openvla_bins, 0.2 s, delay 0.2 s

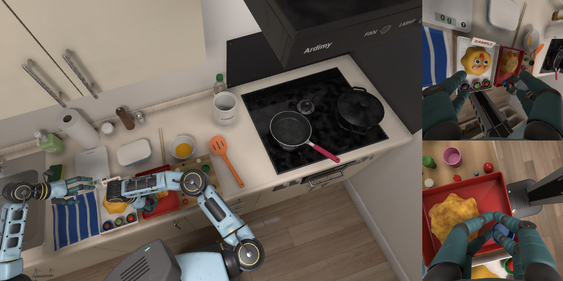R -260 274 1102, 40 39 83, 7 89 -45, 0, tips 18 -5 130, 19 8 130, -19 6 131, -19 -8 131. L -511 200 995, 52 15 84, 72 -61 -33, 86, tips 19 51 131, 19 -51 131, -19 -51 131, -19 51 131. Base. Camera 2061, -5 -45 -89

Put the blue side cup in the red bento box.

129 131 136 128 128 128 0 128 128 128 128 128 128 128 128 128 128 128 128 128 128 128 128 128 128 197 128 128 128 128 128 128 128 128 128 128 128 128 128 128 128
